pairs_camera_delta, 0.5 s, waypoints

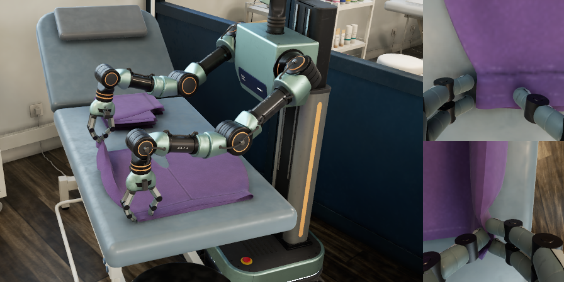R -407 -11 1899, -20 91 36, -89 -2 -46, 0, tips 0 -12 145, 12 0 145, -12 1 145. L -212 218 1597, -5 90 43, 91 -14 40, 39, tips 0 29 145, 12 -28 146, -12 -28 146. Base. Camera 913, 5 -90 -43

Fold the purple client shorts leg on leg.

R: position x=+0 y=+0 z=+0 thumb thumb_x=+0 thumb_y=+30 thumb_z=-18 index index_x=+0 index_y=-21 index_z=-12 middle middle_x=+0 middle_y=-21 middle_z=-12 | L: position x=+4 y=+2 z=+4 rotation rx=-0.1 ry=+0.0 rz=+0.1 grip=-14 thumb thumb_x=+0 thumb_y=-7 thumb_z=+0 index index_x=+0 index_y=+8 index_z=+0 middle middle_x=+0 middle_y=+8 middle_z=+0 | base forward=+0 left=+0 turn_left=+0.0
